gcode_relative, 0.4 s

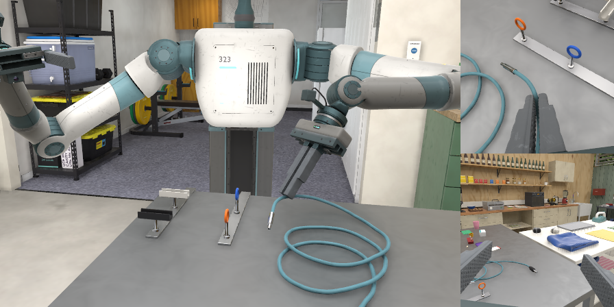R 581 -409 321, 69 72 -7, 70 -70 -14, 128. L 531 90 63, 35 -51 -78, -83 -56 0, 6. Camera 1343 -31 365, -97 -1 -26, -1 100 1

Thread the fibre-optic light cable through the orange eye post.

T1 G91 G1 X0.2 Y0.4 Z0.0
T2 G91 G1 X19.0 Y14.6 Z8.9 A1.1 B-2.1 C-15.5 S0.1
